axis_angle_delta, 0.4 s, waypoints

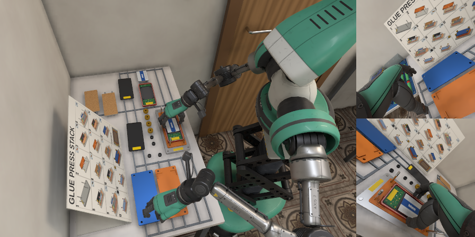R 477 -17 47, 3 -7 -100, 95 32 0, 61, tips 15 9 124, 24 84 125, 6 85 125, -10 40 66, -21 39 59. L 476 395 120, 0 -1 -100, -95 -30 0, 93, tips 16 7 124, 23 -101 125, 6 -101 125, -10 -40 66, -22 -39 60. Base. Camera 465 667 948, -1 -62 -78, -100 -6 6

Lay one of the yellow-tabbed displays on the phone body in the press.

right position: 0.1 0.0 0.1; rotation: -0.01 0.01 1.00 4.0; gripper: 5.5; thumb: 0.0 0.5 0.0; index: 0.0 -0.5 0.0; middle: 0.0 -0.5 0.0; ring: 0.0 0.0 0.0; little: 0.0 0.1 0.1
left position: 0.0 0.0 0.0; thumb: 0.0 0.1 0.0; middle: 0.0 0.0 0.0; ring: 0.0 0.0 -0.1; little: 0.0 0.0 0.0
base: 0.0 0.0 0.0
